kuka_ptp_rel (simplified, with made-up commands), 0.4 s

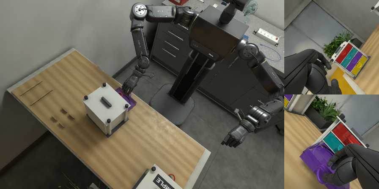R joints 96 48 -121 104 21 -45 93, 611 -199 113, 31 0 -95, 95 9 31, 16, tips 13 25 105, 18 54 105, 3 54 105, -10 54 102, -23 56 91. L joints 36 72 -29 108 57 -38 14, 594 353 257, 51 -2 -86, -82 30 -50, 15, tips 14 -20 90, 14 -59 92, 6 -37 62, -8 -34 55, -18 -33 50. Torso joints 799. Base. Camera 1061 98 1010, -47 -22 -85, -61 78 14

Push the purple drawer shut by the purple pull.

R: PTP_REL {A1 -7.26, A2 2.87, A3 1.63, A4 12.01, A5 -17.52, A6 -19.38, A7 13.29}
R: GRIP(16.6)
L: PTP_REL {A1 -0.02, A2 -0.10, A3 -0.07, A4 -0.16, A5 0.00, A6 0.10, A7 -0.11}
L: GRIP(14.9)
